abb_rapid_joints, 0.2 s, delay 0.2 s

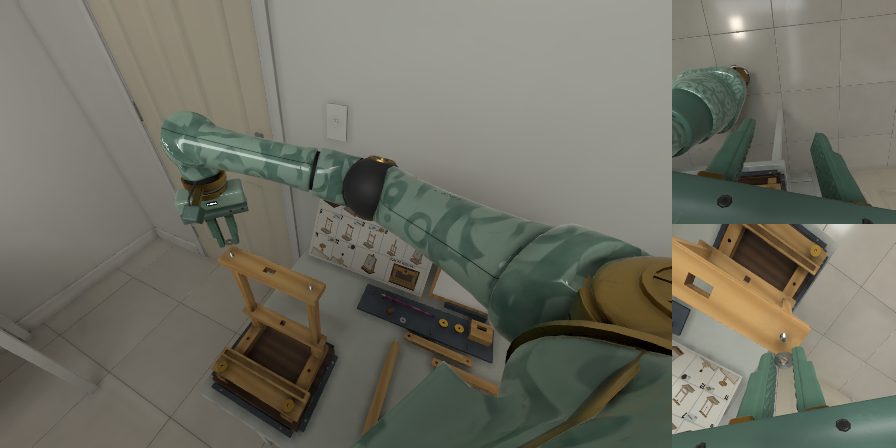R joints 78 13 -68 66 115 -127 109, 544 -90 374, -1 -1 -100, 26 97 -1, 17. L joints 51 80 -49 118 122 -114 -6, 354 402 368, -1 0 -100, 98 18 -1, 54. Torso joints 471. Base. Head -35 42. Camera 98 -47 766, 61 -43 -67, -57 -82 0
T_ROB_R: MoveAbsJ [78.0,12.9,-67.7,66.4,115.0,-127.4,109.0], vmax, fine, tool0;
T_ROB_R: g_MoveTo 17.0;
T_ROB_L: MoveAbsJ [50.5,79.8,-48.9,118.0,121.9,-114.3,-6.4], vmax, fine, tool0;
T_ROB_L: g_MoveTo 54.2;
Set_torso [471.3];
Set_base [0.0,0.0,0.0];
Set_head [-34.9,42.0];

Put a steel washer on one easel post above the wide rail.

T_ROB_R: MoveAbsJ [77.5,12.8,-67.4,66.2,113.6,-126.5,108.3], vmax, fine, tool0;
T_ROB_R: g_MoveTo 14.4;
T_ROB_L: MoveAbsJ [50.5,79.8,-48.9,118.0,122.0,-114.3,-6.4], vmax, fine, tool0;
Set_base [0.0,-0.1,0.0];
